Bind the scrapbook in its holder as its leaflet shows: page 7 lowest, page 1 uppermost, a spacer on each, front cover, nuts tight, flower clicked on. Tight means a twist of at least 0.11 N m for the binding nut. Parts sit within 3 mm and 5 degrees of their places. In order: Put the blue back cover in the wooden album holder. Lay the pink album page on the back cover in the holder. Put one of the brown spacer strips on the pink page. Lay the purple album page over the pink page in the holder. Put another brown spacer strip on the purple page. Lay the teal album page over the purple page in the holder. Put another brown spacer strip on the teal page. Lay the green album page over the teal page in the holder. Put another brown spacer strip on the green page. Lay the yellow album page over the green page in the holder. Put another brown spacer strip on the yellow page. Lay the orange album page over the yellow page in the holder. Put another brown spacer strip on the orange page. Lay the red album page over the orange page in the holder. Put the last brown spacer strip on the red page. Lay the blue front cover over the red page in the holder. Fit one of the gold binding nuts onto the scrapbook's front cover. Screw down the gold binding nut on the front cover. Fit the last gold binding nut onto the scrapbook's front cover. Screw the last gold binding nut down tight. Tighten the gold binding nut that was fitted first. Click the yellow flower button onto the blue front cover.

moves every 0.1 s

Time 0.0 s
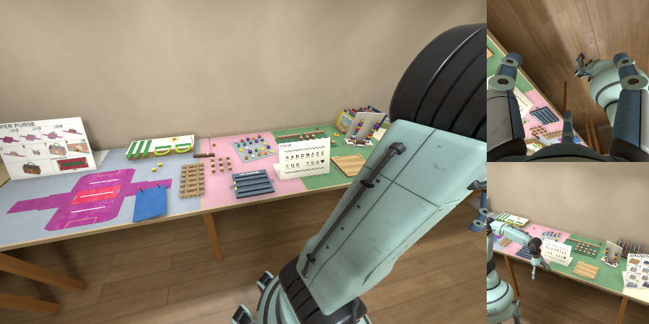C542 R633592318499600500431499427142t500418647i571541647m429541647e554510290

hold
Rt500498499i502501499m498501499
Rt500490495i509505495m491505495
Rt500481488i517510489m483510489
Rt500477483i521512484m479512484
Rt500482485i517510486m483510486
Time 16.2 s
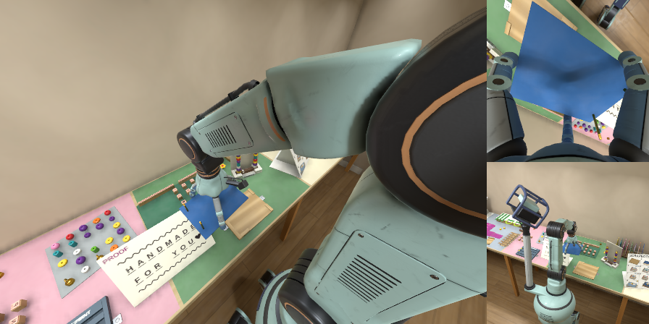C542 R479610329502600507432507427142t500415644i575543644m425543644e532507271

B500470485
B499471485
B499473486
Rm505499502 B499474487
B500476489
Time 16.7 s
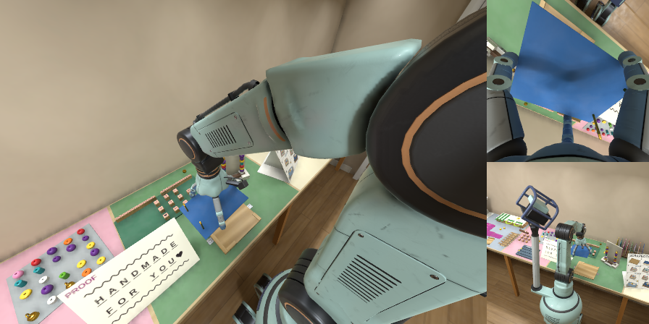C542 R479610329502600507432507427142t500415644i575543644m424543644e532507272

B500478489
B500480489
B499481490
B499483492
B500485493
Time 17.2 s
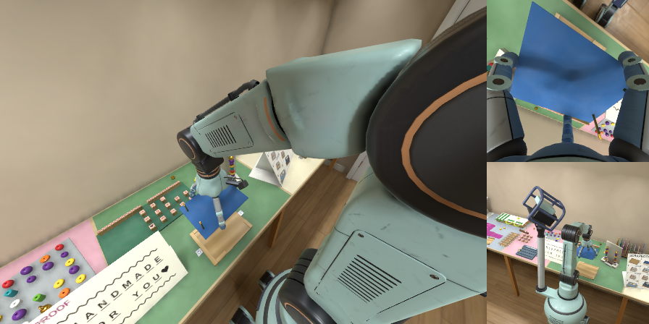C542 R479610329502600507432507427142t500415644i575543644m424543644e533507272

Rm506500502 B500487493
B500488494
B500490495
Rt500501500m505499502 B500493496
B500495497
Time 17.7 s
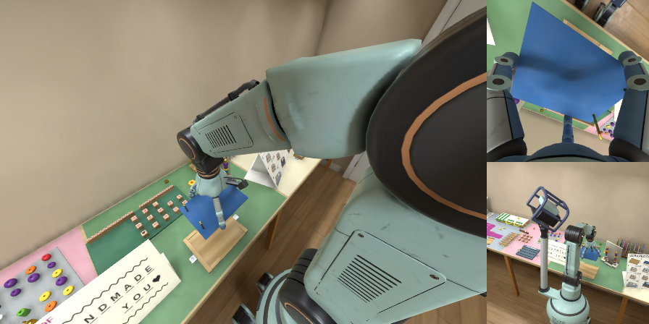C542 R479610329502600507432507427142t500416644i576543644m425544644e533507272

Rm505498502 B500497499
hold
hold
Ri494498503
hold
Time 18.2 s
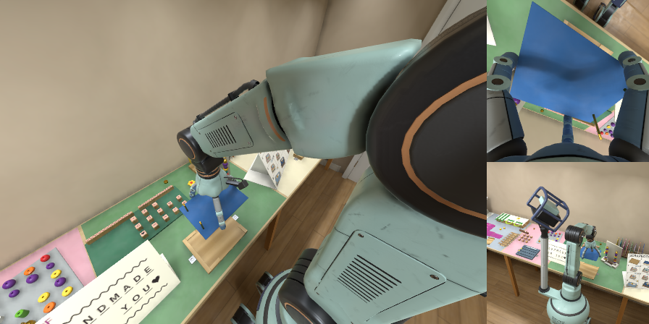C542 R479610329503600507432507427142t500415644i576543644m424543644e534506273

hold
R499510500
R496522499i494499502
R494538500
R493552499501500500500
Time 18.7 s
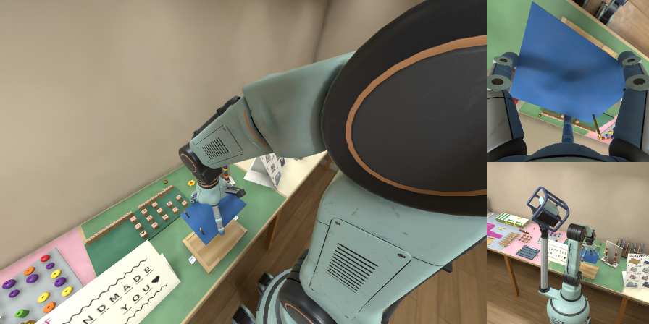C542 R477622329503600507432507427142t500415644i575543644m424543644e529507277

R494560498m506499502
R496562496501499500500
R498558495500499500500
R499550494500499501500
R500540495
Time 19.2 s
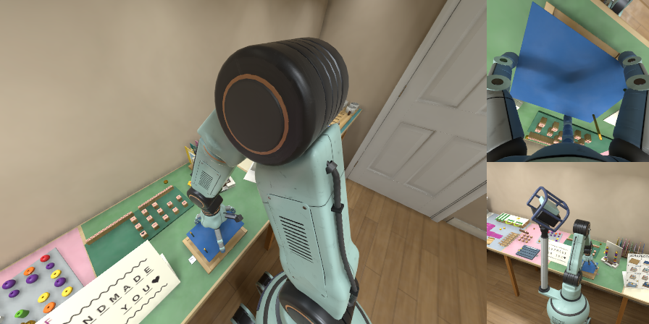C542 R476653326503600507433508427142t500415644i575543644m424543643e509514293

R501529497
R501519499
R500511500
R500505500
hold
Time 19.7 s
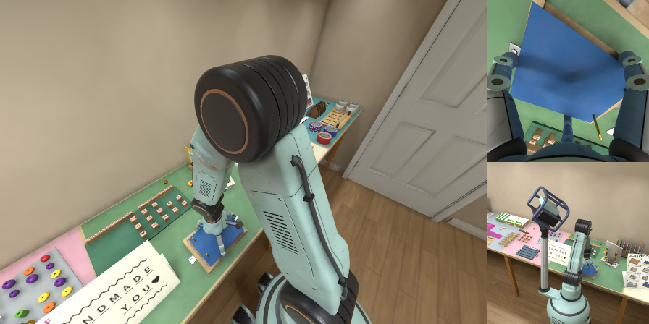C542 R476660326503600508433508426142t500415644i575543644m424543643e502518299

hold
R498500501499500500500
R496501503
R495503504499499500500
R496504503
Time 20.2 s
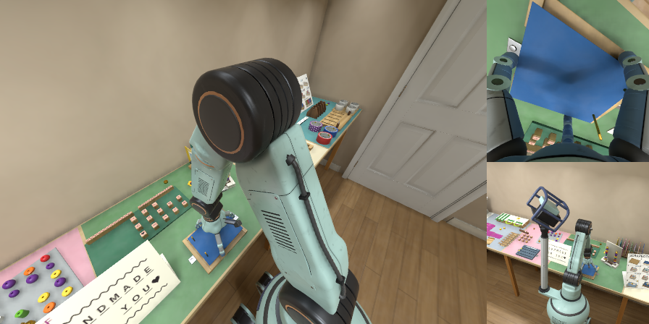C542 R474661327503600506433507426142t500415644i575543644m424543643e501519300

R497504500
R499504498
R500502497
R500500497
R500500497
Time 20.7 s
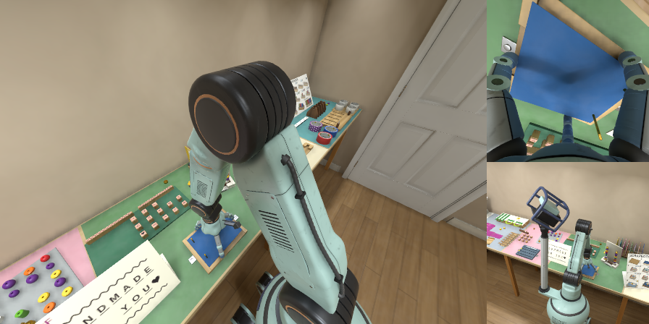C542 R474662326503600506433507426142t500415644i575543644m424543643e500520301

R500500498
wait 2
R500500499t500501500i497499501m503500501
Rt500501500i500501500m500501500
Rt500498499i502501499m498501499
Rt500496497i504503497m497502497
Rt500491494i507504494m494504494
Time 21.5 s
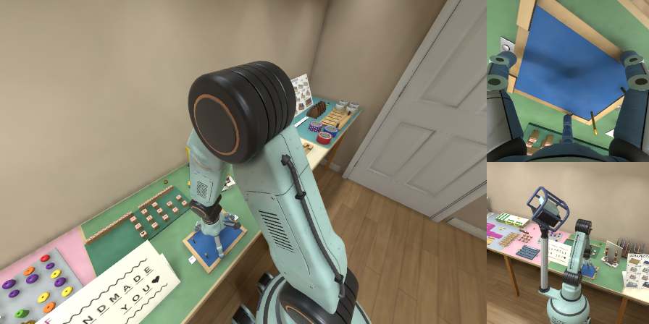C542 R474662326503600506433507426142t500412641i578544642m422544642e500520301

Rt500492496i505504496m496503497
Rt500495498m497503498
hold
R500498500
R500494500
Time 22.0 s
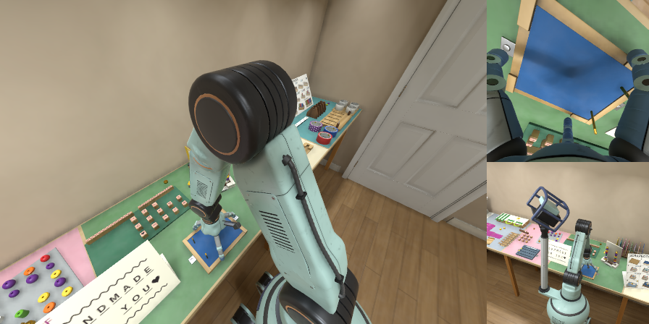C542 R474662326503600506433507426142t500405638i582548639m418547639e500520301

R500486500
R500478500
R500469500
R500461500
R500455500
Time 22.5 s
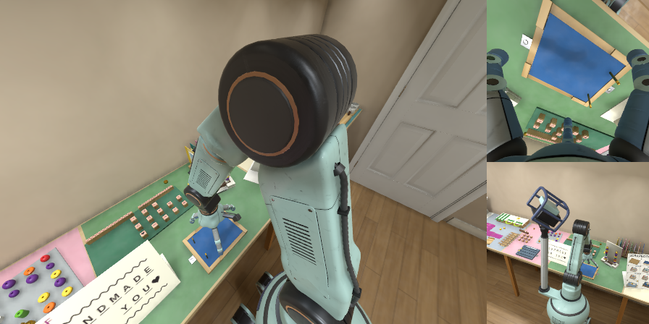C542 R474648326503600507433507426142t500405638i582548639m418548639e510513292

R500451500
R500457500
R500469500
R500482500
hold
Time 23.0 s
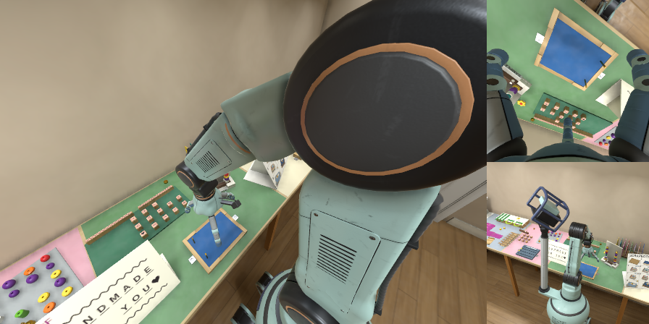C542 R474629326503600507433507426142t500405638i582548639m418548639e523508282

hold
R500500500
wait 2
Rt500504503i497498503m503498503
Rt500508506i493496506m507496506
Rt500511507i490494507m510494507
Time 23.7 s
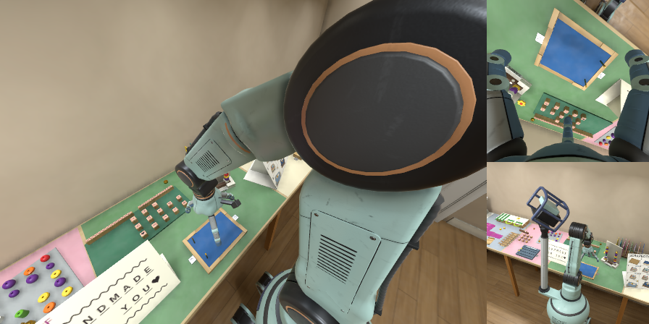C542 R474629326503600506433507426142t500409641i580546641m420546641e523508282

Rt500509505m509495505
Rm506497503
hold
Ri499499501
hold
R500497500
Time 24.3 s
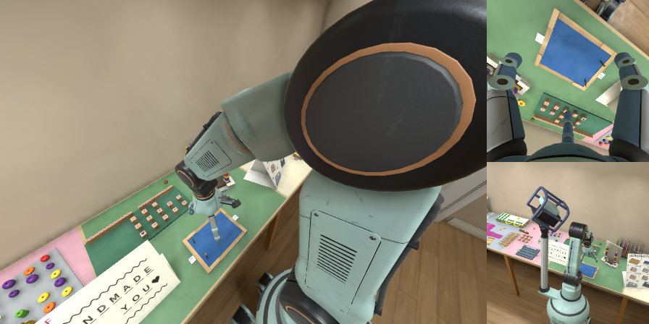C542 R474629326503600506433507426142t500418646i572541646m429541646e523508282

R499490501e500490500
R499481501e499481501
R498476502500500501500e499475501
R498476501e499475500
R500478500e498476502
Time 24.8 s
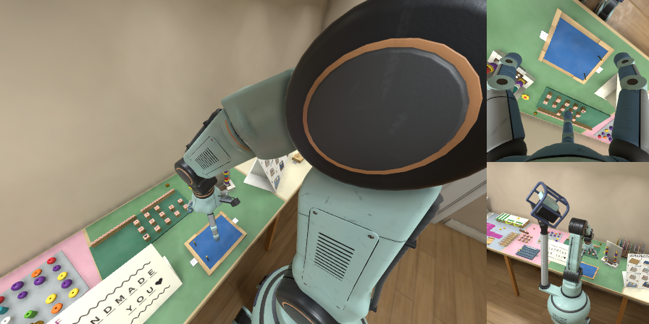C542 R473627326502600506433506426142t500418646i571541647m429541646e523506282

R501486499500500499500e494478505
R502497499e494487505
hold
hold
hold
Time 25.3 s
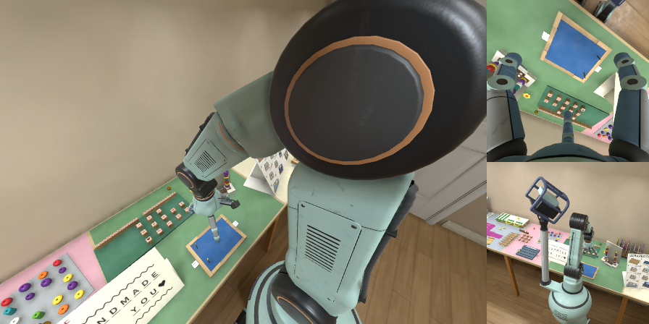C542 R473630326503600506433507426142t500418646i571541647m429541646e521508283

R500498499
R498499501500501500500t500506500i494497500m506496500
R497498504499505500500t500513500i489494500m511493500
R495495508499511501500t500512500m510494500
R489491516499519503500t500509500i491495499m510494500
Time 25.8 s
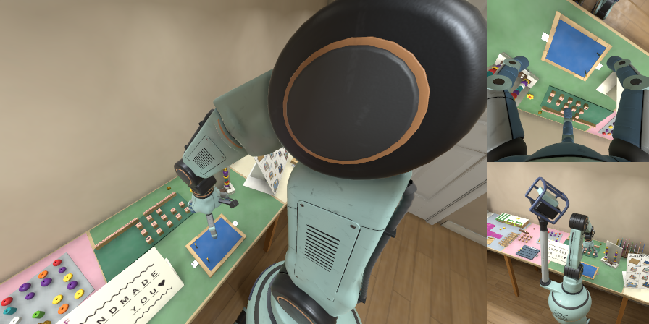C542 R472629328503600506427506432125t500429647i561536647m439535647e520508284

R484487522499527504500t500506500i491495499m510494500
R482485528499531505500t500505500i490494500m510494500
R481484531499532506500t500505500i490494500m510494500
R480483534499533507500t500507500i489494500m510494500
R481482536499532507500t500508500i490494500m510494500
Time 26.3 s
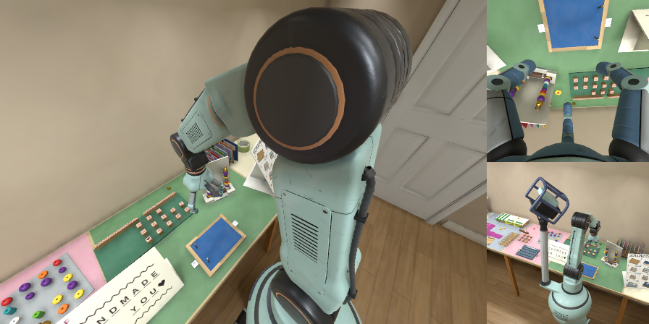C542 R463622341497600504403498476100t500438647i549528647m452527647e516510290

R482482539500532508500t500509500i490494500m510494500
R483483540500532508500t500509500i490494500m511494500
R484483543499532508500t500509500i490494500m511494500
R486484544498532509500t500508500i490494500m511494500
R488485546498532510500t500511500i490494500m511494500
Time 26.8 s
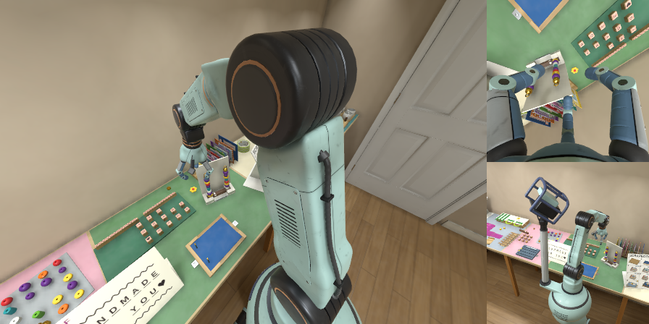C542 R453612363486599507408484536067t500452647i533519647m468518647e511513299

R491486546498532509500t500512500i491495500m505497500
R494489547498532509500t500512500i496497500m504498500
R495493547497532509500t500512500i497498500m502499500
R498497547496532509500t500502499i496498499m505497499
R501501546495532509500t500503499i492496498m507496498
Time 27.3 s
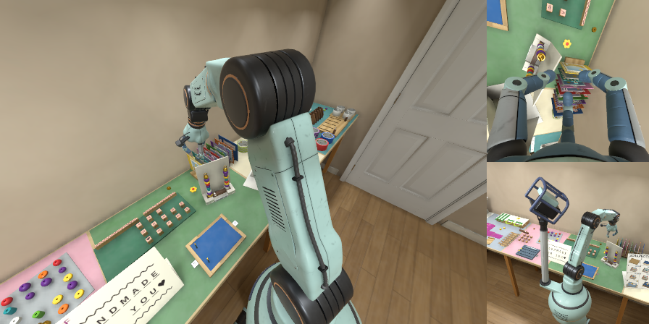C542 R449607391475596513454476586040t500470647i523513647m477513647e507519312

R504506543494531509500t500502500i499499500m502499500
R507512542493531509500t500506499i497498499m503498499
R510519540491531508500t500503500i503502501m496502501
R512526536490531507500
R514534531488531506500
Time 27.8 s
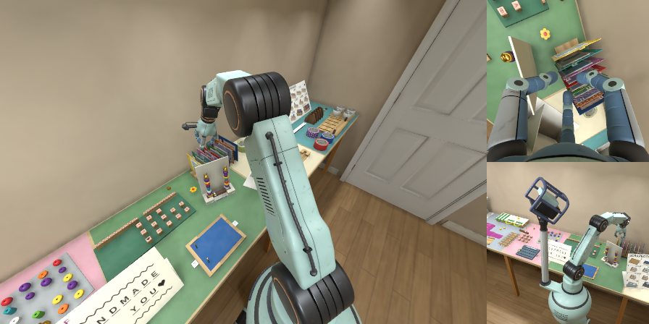C542 R453615413470594514513489599035t500473646i521512646m479512646e505530328

R515539526487529505500
R517545520486528504500
R516546514486526503500
R513539508489520502500
R509525504493512501500
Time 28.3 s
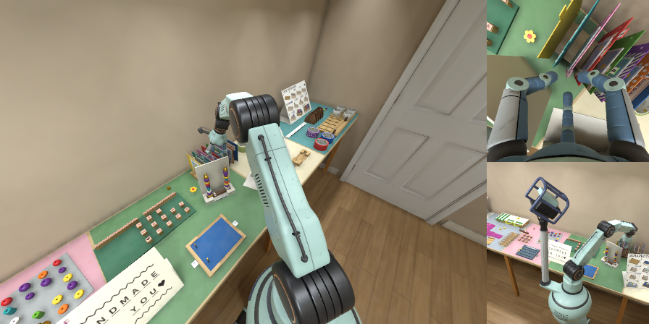C542 R460635422470595505556513582037t500473646i522513646m477513647e505545343

R504512501497506500500
R501503500499502500500
hold
R500500500
R499501500t500505500i496498500m504498500
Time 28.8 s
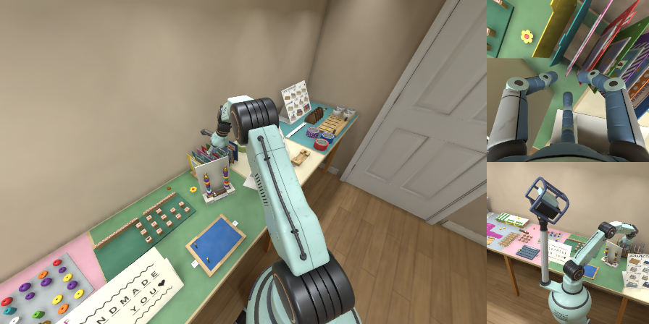C542 R462640423469595503562517576037t500473646i522513646m477513647e506547345

R497504500t500510500
R495508501t500504500i496497500m505498500
R493514503t500504500i496497500m505497500
R491518504t500501500i498499500m502499500
R492520504t500504499i496498498m504497498
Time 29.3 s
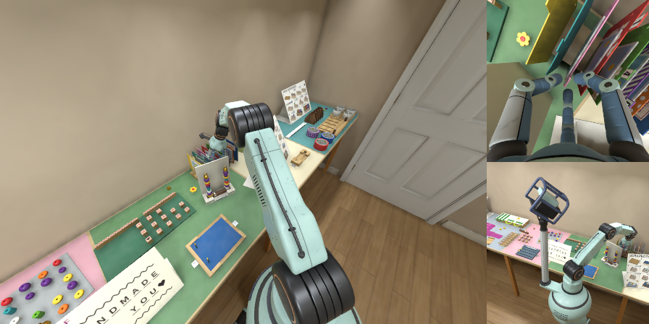C542 R458647424470595503562517576023t500481646i517510647m483510647e504551347

R494520504501500500500t500502500i498499500m502499500
R496519503t500502500i496498499m504498499
R496516502t500502499i496497498m505497498
R497512502t500501500i499499500m501499500
R498508502t500499501i502501501m498501501
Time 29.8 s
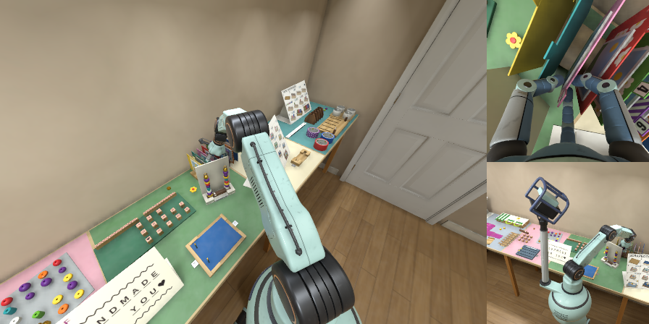C542 R456655425470595504562517577013t500484645i513507645m488507645e502557350

hold
hold
hold
Rt500505500i497498501m504498501
hold
Rt500505500i496498500m504497500
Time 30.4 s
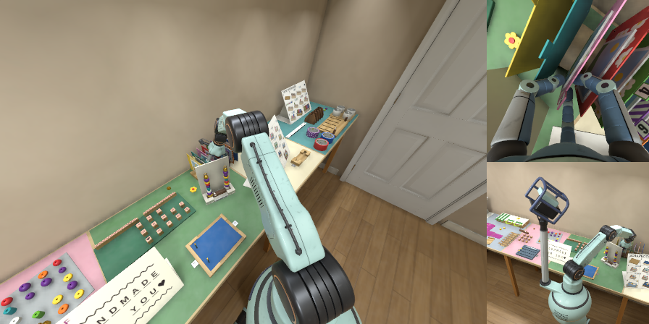C542 R456656426470595504562517577015t500485647i514508647m487508647e502557350

Rt500505500i495497500m506497500
Rt500500499i495497499m506496499
Rt500500499i495497499m506496499
Ri494496499m506496499
Rm504497499
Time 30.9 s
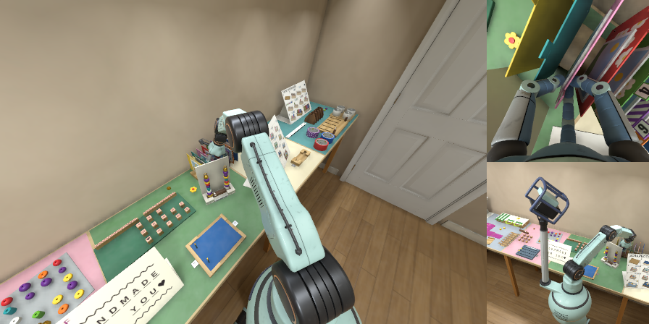C542 R456656426470595504562517577006t500486647i508505647m493505648e502557350

Rt500503499i498499499m503497498
Ri498499498m504497497
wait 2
R500496500
R500489500500500499500
R500477499503501497500
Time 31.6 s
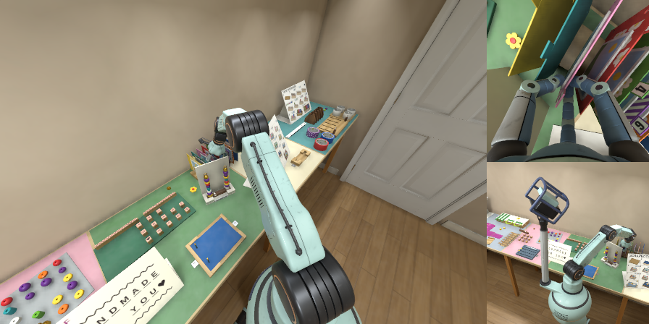C542 R456654426470595504562516577004t500486647i508505647m494504647e502556349

R499466499506502495500
R497453500508503493500
R495444501508503493500
R494440503505502495500
R494439505
